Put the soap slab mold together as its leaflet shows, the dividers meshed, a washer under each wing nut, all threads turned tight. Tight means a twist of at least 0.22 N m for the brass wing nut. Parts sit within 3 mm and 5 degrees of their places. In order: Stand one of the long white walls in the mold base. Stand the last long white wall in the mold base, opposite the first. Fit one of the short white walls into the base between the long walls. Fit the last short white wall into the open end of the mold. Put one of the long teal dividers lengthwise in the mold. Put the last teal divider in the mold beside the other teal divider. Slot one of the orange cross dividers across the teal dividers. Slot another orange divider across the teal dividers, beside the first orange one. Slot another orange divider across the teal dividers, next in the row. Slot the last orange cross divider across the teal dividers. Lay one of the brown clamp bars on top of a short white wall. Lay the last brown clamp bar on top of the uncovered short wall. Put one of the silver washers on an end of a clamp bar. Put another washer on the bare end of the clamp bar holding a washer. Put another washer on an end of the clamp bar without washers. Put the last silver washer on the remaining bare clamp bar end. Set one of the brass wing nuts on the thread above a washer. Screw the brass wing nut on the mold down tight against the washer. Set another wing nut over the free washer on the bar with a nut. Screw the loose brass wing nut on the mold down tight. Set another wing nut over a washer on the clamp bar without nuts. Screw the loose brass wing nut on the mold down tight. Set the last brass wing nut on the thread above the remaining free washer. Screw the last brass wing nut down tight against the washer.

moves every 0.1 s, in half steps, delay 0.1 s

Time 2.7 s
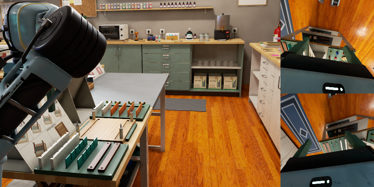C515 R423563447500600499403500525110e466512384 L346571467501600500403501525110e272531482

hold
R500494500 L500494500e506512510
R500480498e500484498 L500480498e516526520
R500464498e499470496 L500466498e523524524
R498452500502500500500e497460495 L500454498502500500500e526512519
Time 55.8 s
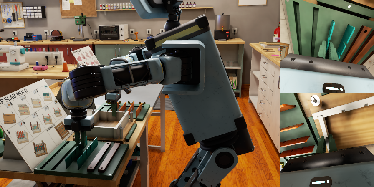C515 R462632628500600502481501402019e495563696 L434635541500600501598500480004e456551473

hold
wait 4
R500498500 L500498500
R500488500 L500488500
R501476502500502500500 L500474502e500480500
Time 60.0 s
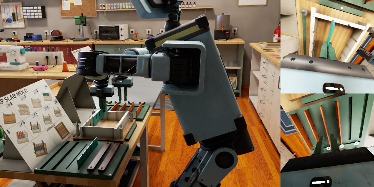C515 R471623665501600501402500519020e527557717 L449621613501600500598499480003e449548538

L500532500
L500534500
L500532498
L500528500
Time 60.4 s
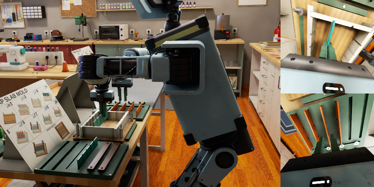C515 R471623665501600501402500519020e527557717 L449628613501600500598499480003e449551539

L500522500
L500514500500500500517
L500506500
hold
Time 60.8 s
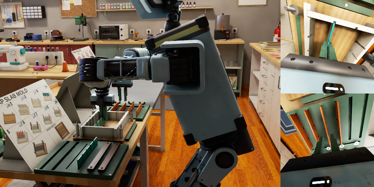C515 R471623665501600501402500519020e527557717 L449632613501600500598499480011e449554539

hold
L500498500
L500488500
L499476496
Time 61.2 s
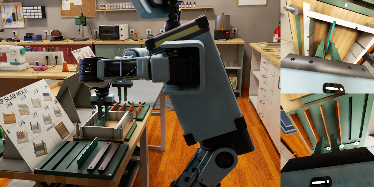C515 R471623665501600501402500519020e527557717 L449632613501600500598499480020e449554539

L499462479
L498454460
L497460439e486464439
L497478423e487472427
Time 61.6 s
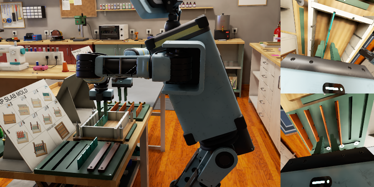C515 R471623665501600501402500519020e527557717 L449623607500600500598500480020e447549534

L495490414e490482417
L494494410e495488414
L495496404e500488407
L496496400
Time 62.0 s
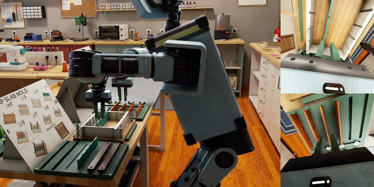C515 R471623665501600501402500519020e527556717 L448621587500600501598500480020e445544516

L494498400
L494496400
L496496402
L495498404
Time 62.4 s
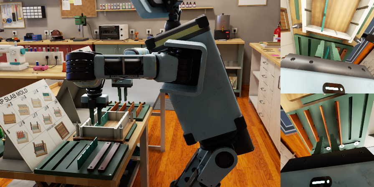C515 R471623665501600501402500519020e527556717 L447620565500600501598500480020e448543494

L496500410e533492418
L496502419
L496510427
L497520437
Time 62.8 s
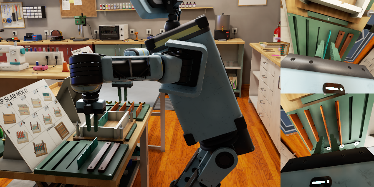C515 R471623665501600501402500519020e527557717 L446620546500600501598500480020e455542475

L498526458
L499524479
L500514494
hold
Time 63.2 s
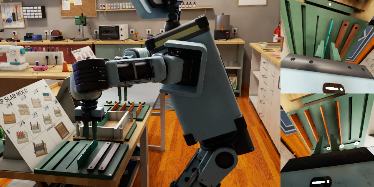C515 R471623665501600501402500519020e527557717 L445625538500600501598500480020e460545467

hold
hold
L500508500
L500520502
L500534502
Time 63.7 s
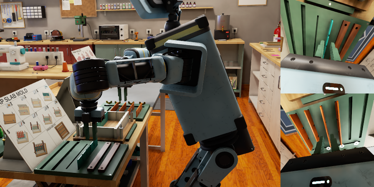C515 R471623665501600501402500519020e527557717 L445626538500600500598500480020e460545467

L500542500e494516509
L500538500e494510507
L500526500
hold
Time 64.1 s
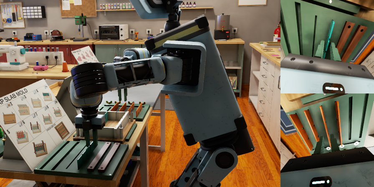C515 R471623665501600501402500519020e527557717 L445634539500600501598500480020e458548469

hold
L500500500
L500500500500500500480
hold
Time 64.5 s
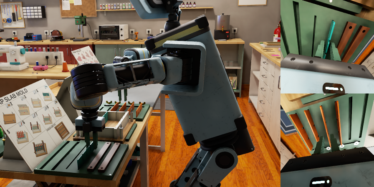C515 R471623665501600501402500519020e527557717 L445635539500600501598500480020e458549470

hold
hold
L500494500
L500482500
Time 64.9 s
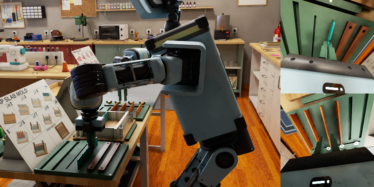C515 R471623665501600501402500519020e527557717 L445635539501600500598500480003e458549470

L501462504
L503442511
L507434531
L513442557500498498500
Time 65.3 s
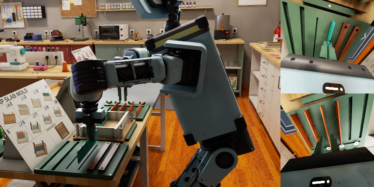C515 R471623665501600501402500519020e527557717 L446625540500600501598500480003e459546469

L517456579e466474562
L519472589500500500500e462480579
L520484594e464492588
L523488598e468494595
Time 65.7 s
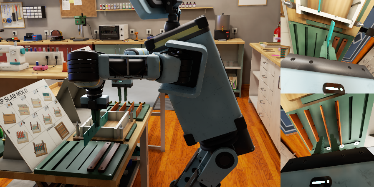C515 R471623665501600501402501519020e527557717 L450617558501600500598499480003e452540482

L524488603e474494605
L524490603
L524490601
L523490598
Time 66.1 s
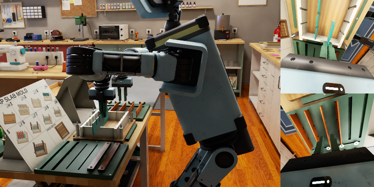C515 R471623665501600501402500519020e527556717 L455615580501600500598499481003e446540504

L522490594
L520492585
L517500579e509500579
L515510572
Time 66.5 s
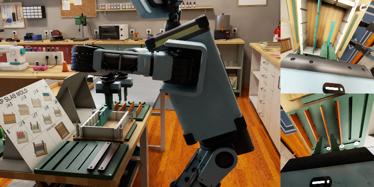C515 R471623665501600501402500519020e527556717 L459613600501600500598499481003e446541524

L513516555
L508522533
L503520513
hold
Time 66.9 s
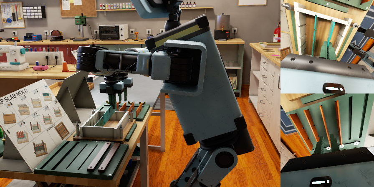C515 R471623665501600501402500519020e527556717 L462617610501600500598499481003e448543536

hold
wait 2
L498504500498502500500
L496508499
L498512500498502500500
